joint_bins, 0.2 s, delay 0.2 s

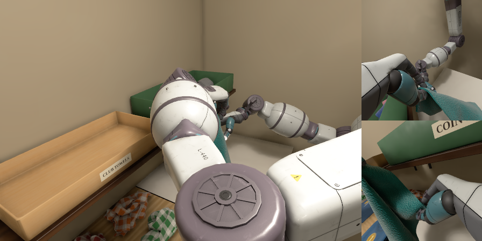R joints 26 22 -17 103 69 -64 20, 629 -15 1009, -22 76 -60, 94 32 6, 0, tips 22 48 154, 30 67 156, 5 63 154. L joints 77 56 -70 108 127 -54 -74, 585 90 1177, 18 -42 -89, 27 89 -37, 0, tips 22 -50 152, 30 -70 154, 5 -69 153. Torso joints 569. Base. Camera 200 774 1518, 57 -71 -41, -79 -61 -5

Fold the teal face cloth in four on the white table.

127 133 128 139 111 125 138 0 128 128 128 128 128 128 128 128 128 122 130 129 126 133 131 122 0 128 128 128 128 128 128 128 128 128 128 128 128 128
